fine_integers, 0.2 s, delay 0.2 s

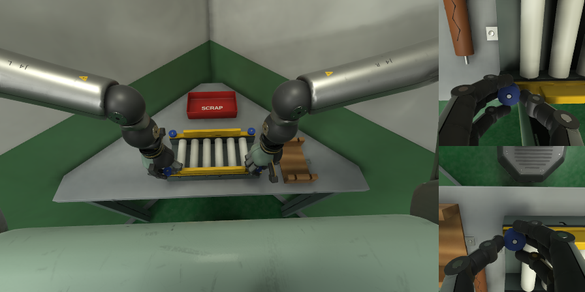R 358 -152 91, 1 0 -100, -9 100 0, 26, tips 0 -19 145, 23 10 144, 0 25 148, -23 10 144. L 356 168 89, 0 -1 -100, -9 -100 1, 25, tips 0 18 145, 23 -8 143, 0 -25 147, -23 -7 143. Base. Head -2 59. Camera 122 -3 635, 51 -2 -86, -3 -100 0
35763,-15193,9059,-1372,31322,23,2579,0,-1855,14490,2303,1035,14395,0,2494,14756,-2303,1044,14411,35598,16838,8914,31297,-1460,18,2510,0,1827,14474,2303,-771,14342,0,-2452,14734,-2303,-716,14333,0,0,0,-345,10266

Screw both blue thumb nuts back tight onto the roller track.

35618,-15012,9083,12394,28806,20,1071,0,-548,13988,2303,899,14385,0,494,14156,-2303,844,14411,35453,17070,8957,27504,-14988,29,1034,0,732,14074,2303,-919,14445,0,-572,14247,-2303,-916,14433,11,25,4,-361,10264
